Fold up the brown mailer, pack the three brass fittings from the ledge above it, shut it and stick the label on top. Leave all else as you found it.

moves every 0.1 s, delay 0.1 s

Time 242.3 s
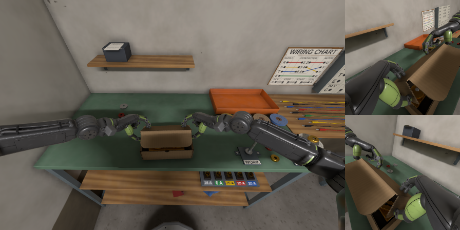C544 R520622342449586497448472581051t515516624i524581625m507582625r490540561l479540555e616591275 L469621340551586503458527413052t516487624i524420625m507420625r490460566l479461560e381560271

Rt501499500i500499500r500500501l500500501 Li499501501
Rt501499500 Lt500497501
Rt501499500m500498500r500500502l500499502
Rt501499500i500499500r499500502
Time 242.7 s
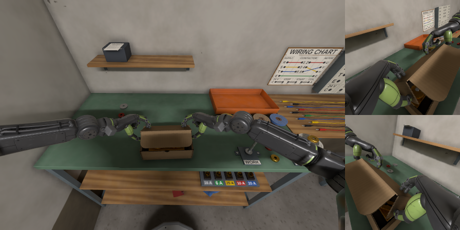C544 R520622342449586497448472581052t514515624i524582625m506582626r491541562l479540556e616591275 L469621340551586503458527413052t515487624i523421626m507420625r490460566l479461560e381560271

Rt501499500l500500502 L501499498i501500500
Rr500500502
hold
R501500500t501501500 Lt502498500
R503496503r500500499
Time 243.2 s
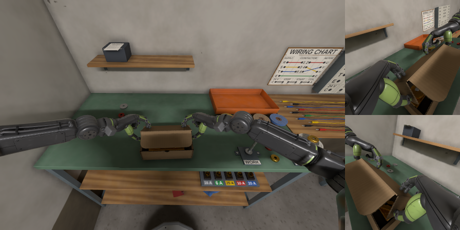C544 R520622342449586497448472581053t514514624i524582625m506582626r490541564l478540558e616591275 L469621339551586503458527413051t514486625i524420626m507420625r490460566l479461560e381560271

R506490504499501499500m500497499l501500499
R508476494499506493500t501502500i500498500 Lt502498499i499500499
R509465483499510488500t500499500i500499500m500501500r500500502l500500501
R508461478499512486500 Li499500500
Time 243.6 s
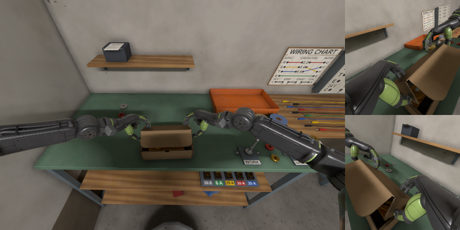C544 R522617342453588497450476583050t515515624i524581625m506579625r490541563l479540557e617588275 L469621339551586503458527413051t515486625i524420625m507420625r490460566l479461560e381560271

R503464479498512485500l500500502 Lt501499500
R490475485498512485500
R476485491498512485500 Li501501500
R467492495498512485500 Lt501500500
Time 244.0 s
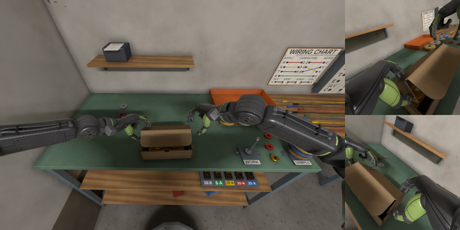C544 R523604334473596502462487592052t515514624i524580625m506581625r490541565l479540559e615581282 L469621340551586503458527413051t515485624i523419625m507419625r490460566l479461560e381560271

R462496495498511485500e441490549 Li501501500
R458502495499510486500 Li500501500
R458508495499509488500 Lt501500501m499500501
R463516495
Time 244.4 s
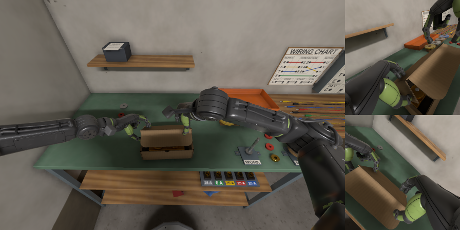C544 R506603332496600503478496597052t515514624i524580625m506581625r490541566l479540559e584578304 L469621339551586503458527413052t515486624i524419625m507419625r490460566l479461560e381559271

R472520496500501498500 Li500502501
R486520496 Li500502500m500501500
R497515496 L502498500
L498495503e499499501
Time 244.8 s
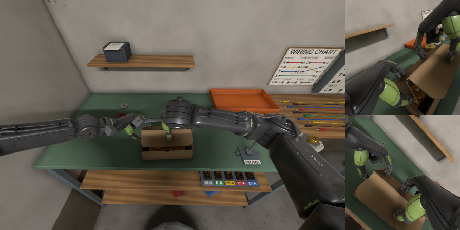C544 R496610331500600502480498598052t515514624i524580625m506581625r490541566l479540559e576581306 L469621339551586503458527413053t515487625i524419626m506419626r490460566l479461560e382559271

R502502498 L494490508501501501500t501499500e499502499
L491487513503505505500t500499499i500499500e499508498
Rt501499501 L491487516505510508500t499500499e501513501
Ri499499500 L494489518507513509500e506512508
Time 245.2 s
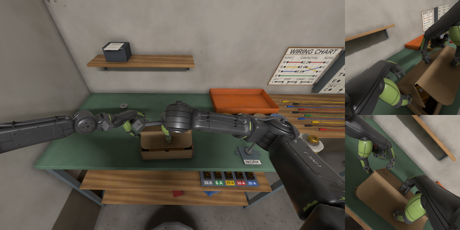C544 R496612330500600503480497598052t515514624i524581625m506581625r490541566l479540559e576583306 L466618343548588502454527415051t516486625i524421625m506420626r490460566l479461560e381560270

L499492519508514510500
L504496519508515510500
L508499519508514510500
Rt500501499 L510502519507514510500
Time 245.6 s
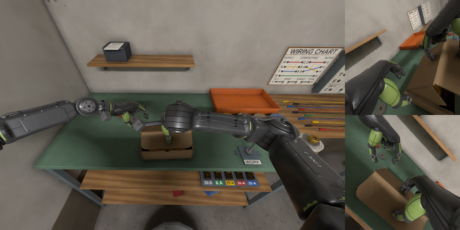C544 R496612330500600502480498598053t515513625i523580625m506581625r490541566l479540559e576583306 L465614351536593503434528430052t515487624i524420625m506420626r490460566l479461560e385564275

L511503519507514511500
L512504519508514511500
L512504518508514510500
Ri500499500 L514507515508514510500
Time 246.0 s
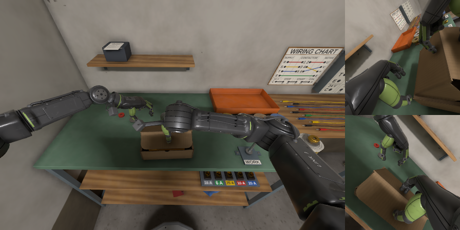C544 R496612330500600502480498598053t515513624i523580625m506581625r490541566l479540559e576582305 L468616360523597507417523449052t515487624i524420625m506420626r490460566l479461560e394566285

L517510511508514510500e525502518
L520514507508513510500e525502517
L522517504507513510500e526504516
L522526499506513509500e525509514
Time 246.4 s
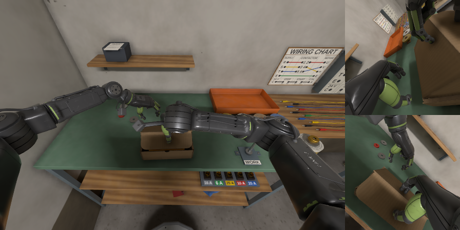C545 R496612330500600502480498598052t515513624i523580625m506581625r490541566l479540559e576583305 L474622366511598514406515469052t515487624i524420625m506420626r490460566l479461560e404568292

L521531495506511508500
Ri500499500 L515528493504507505500
Rt499500501 L508520492
L502511494501500500500
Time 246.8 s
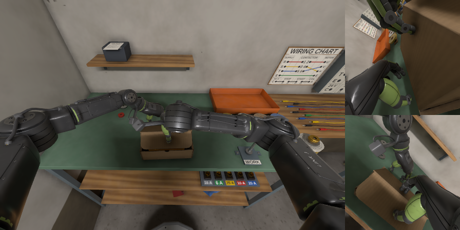C545 R496612330500600502480498598052t516513624i524580625m506581625r490541566l479540559e576582305 L483635365502598521401505486052t515487624i524420625m506420626r490460566l479461560e412573296

L500503496
hold
hold
R501501500502501500500
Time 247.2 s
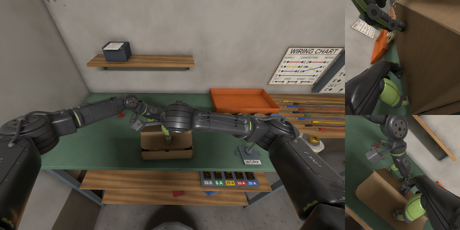C544 R496612330500600502480498598052t515513625i524580625m506581625r490541566l479540559e576582305 L483637364502598521401505486052t515487624i524420625m506420626r490460566l479461560e412573296

R501502500505501500500t499500499i501499500
R501504500509501501500e503502498
R501506501513500501500e504504497
R501507502513500500500e503506497
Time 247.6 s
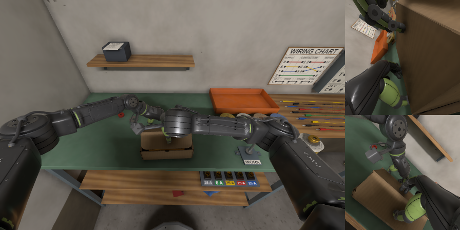C545 R496613331499600509481491598053t515513624i524580625m506581625r490541566l479540559e577583305 L483637364502598521401505486052t515487624i524420625m506420626r490460566l479461560e412573296

R500508503510500500500i499500500e502505498
R500508505506500501500
R500508507503500500500t500501500i499501500
R501508507502500500500 Lt501500500
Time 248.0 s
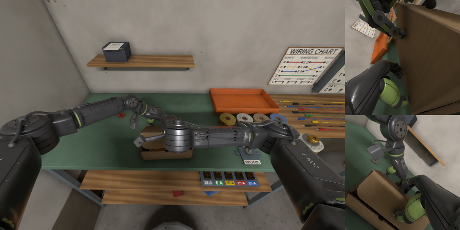C544 R496616333499597524481477595053t514512624i524580625m506581625r490541566l479540559e577585304 L483637364502598521401505486052t515487624i524420625m506420626r490460566l479461560e412573296

R500510506503500500500 Lt501500501
R501512502507500500500t500503501
R501514496511500501500
R501514492514500501500t500505501
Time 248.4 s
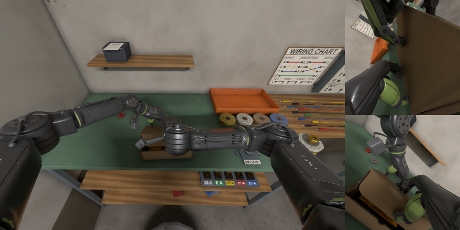C544 R496621335499595531481470593056t515510624i523581625m506581625r490541566l479540559e578589303 L483637364502598521401505486052t515487625i524420625m506420626r490460566l479461560e412573296

R501514490515500501500
R501512490514500501500t500506500i500499500
R500510491512500501500i500498500e498509496
R500505494507500500500i500497500
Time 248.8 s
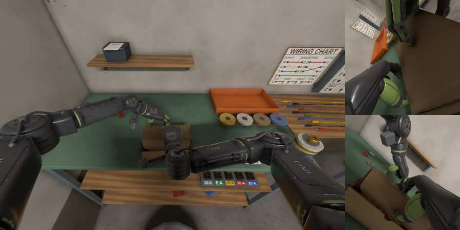C544 R496626332497587549482451585055t515512625i523582625m506581625r490541566l479540559e578594300 L483637364502598521401505486052t515487625i524420625m506420626r490460566l479461560e412573296

Rt500505499r500499501
Rt500505499
Ri500496500 Lt501500499
hold
R504499498497500500500 L499492501
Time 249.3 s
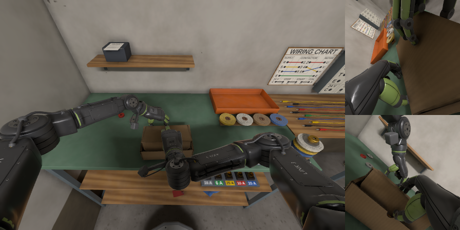C544 R496627331498585553482448583053t515513624i524582625m506581625r490540566l479540559e577595300 L483637364502598521401505486052t515487625i524420625m506420626r490460566l479461560e412573296

R512496495491500500500i500496500 L497476505
R516495492486500500500i500495500m500499500 L492463507502497498500
R511500490484500499500r500500499 L488460505503494496500t499500500
R504505489484500499500t500499500i500494499 L484462503504491494500e477483488
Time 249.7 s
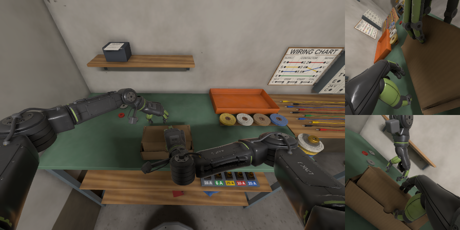C545 R500626329498590543482458589051t515516624i524582626m506582625r490540567l479540559e582593299 L481629366503597522401507484052t516487624i524420625m506420626r490460566l479461560e411570296

R501508489486500499500t500497500 L482466501505490493500e475486485
R500510491489500499500t500496500i499495499 L480470499506489492500e474488483
R500512494492500500500m500498500 L481472499506489492500
R500511496495500500500i499497500 L482471499506489492500
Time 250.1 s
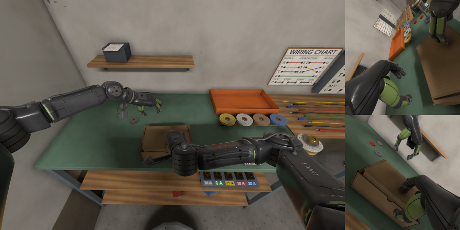C544 R501630325499597523482477596050t515515624i524579625m506581625r490540566l479540559e582593299 L474615367509595530406518471052t515487624i524420625m506420626r490460566l479461560e400564290

R501509498i500499500 L482471499506489493500
R501506499 L481471500506489493500
R501503499i500501501 L482473501506490492500
R501501499498500500500i500502501m500498500 L482475504506490492500
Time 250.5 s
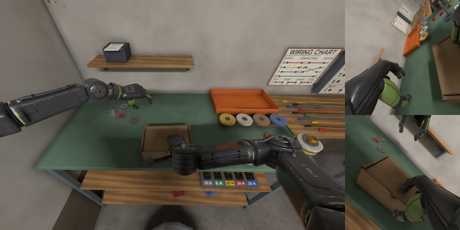C544 R501633324499598520482480596050t515513624i523577625m506581625r490540566l479540559e583595298 L465602368513590541415531458052t515487624i524420625m506420626r490460566l479461560e390560282

R501495500496500500500i500503501 L482477507506489492500e490492488
R502490503494497499500 L482478510506489492500e492492490
R505486508491491497500m500500499e509480506 L483480511505490493500
R507483511489487496500i500501500m500501500e514473506 L482480512506489493500
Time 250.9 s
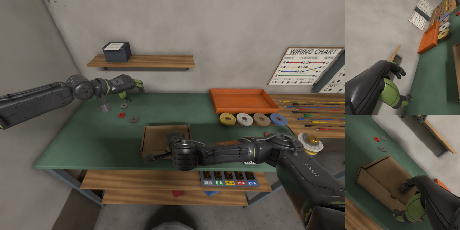C544 R501631325499599515480486597051t515513624i523579626m506579625r490540566l479540559e583593299 L457591371516585551427545449052t515487624i524420625m506420626r490460566l479461560e385556276

R508483512489486496500 L483481514506489493500
R508484511489485496500 L483482514506489492500
R508484511489484497500 L483482515506489492500
R509486512491484497500 L483482515506489493500
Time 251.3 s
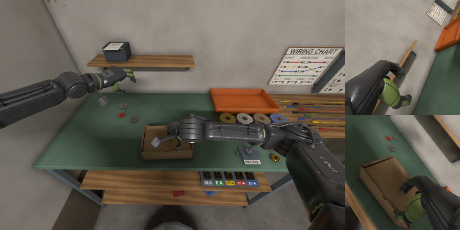C544 R504625329505600499460503592052t515513624i523580626m506580625r490540566l479540559e589582301 L449583378516578561442557442052t515487624i524420625m506420626r490460566l479461560e383558274

R509487512493483498500 L483482515506489493500
R511489512494482499500 L483482514506489493500
R512490513496481500500 L483482515506489492500
R513492513498481502500 L483481515506489492500
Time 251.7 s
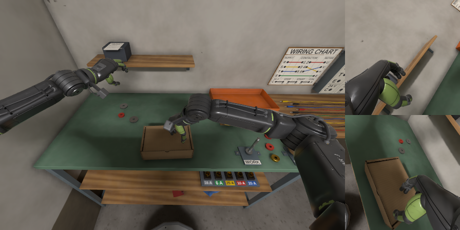C544 R508619334510599489439515577052t515513624i523580626m506580625r490540566l479540559e592576301 L440576385513571569458567439052t515487624i524420625m506420626r490460566l479461560e384565273

R514494512500481503500 L483481515506489493500
R514496512501481503500 L483481515507489493500
R514497512502481504500 L484482515507489493500
R514497512502482505500 L484481515506489493500
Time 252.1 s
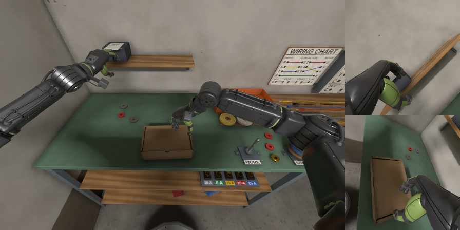C544 R513617340510599490419514557052t515513624i523580626m506580625r490540566l479540559e596575299 L432568392509563577477577440052t515487624i524420625m506420626r490460566l479461560e386573275

R514497512503482505500 L483479517506489493500e514508513
R514497511503481505500 L485477521506490494500
R514497511503481505500 L489474525505492495500
R513497511503483504500 L493476524503495497500
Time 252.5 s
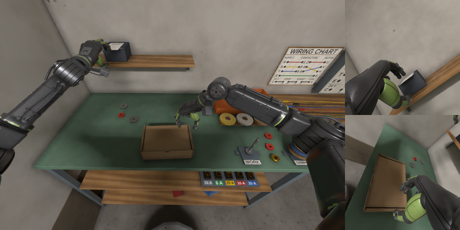C544 R519616347504600497404505529052t515513624i523580626m506580625r490540566l479540559e599577297 L423558402502555584496584445052t515487624i524420625m506420626r490460566l479461560e394576283

R510498508502487503500 L497482518
R506498504502492502500 L500488511501499500500
R503499501501496501500
hold
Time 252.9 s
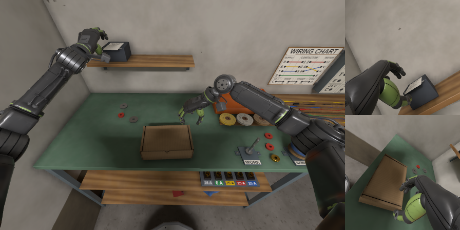C545 R522615350500600500401500514052t515513624i523580626m506580625r490540566l479540559e599578296 L421552409500553585500585447052t515487624i524420625m506420626r490460566l479461560e398572287

hold
hold
hold
hold
R500500499
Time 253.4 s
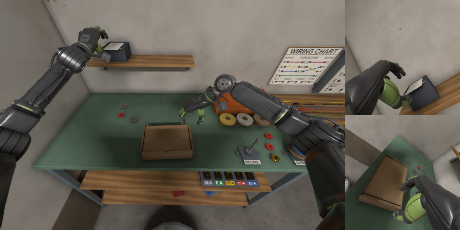C545 R523615350500600500401500512052t515513624i523580626m506580625r490540566l479540559e599578297 L422552409500553585500585447052t515487624i524420625m506420626r490460566l479461560e398573287

hold
hold
hold
L497504505502500500500t500495500i500505500m500506499
L495509511504500500500
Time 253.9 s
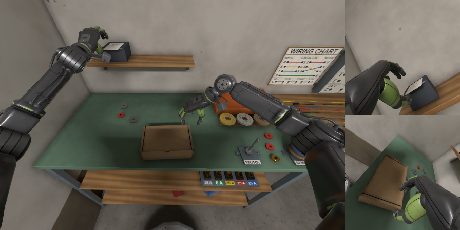C545 R523615350500600500401500513052t515513624i523580626m506580625r490540566l479540559e599578297 L421552410500553585500585447052t515487624i524420625m506420626r490460566l479461560e399573288

L497513513505500500500i500505500m500505500
L500514513505500500500t500496500i500505500m500505500
L501512514504500500500i500505500
L501509514t500497500i500505500m500505500
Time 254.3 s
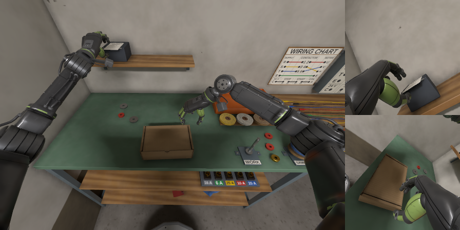C545 R523615350500600500401500513052t515513624i523580626m506580625r490540566l479540559e599578297 L420558416500547588500588453039t515481624i524427625m506427625r490460566l479461560e406579291

L501506513t500497500i500505500m500505500
L501502513501499500500t500496500i500505500m500505500
L500499511i500505500m500505500
L500499509t500496500i500505500m500505500
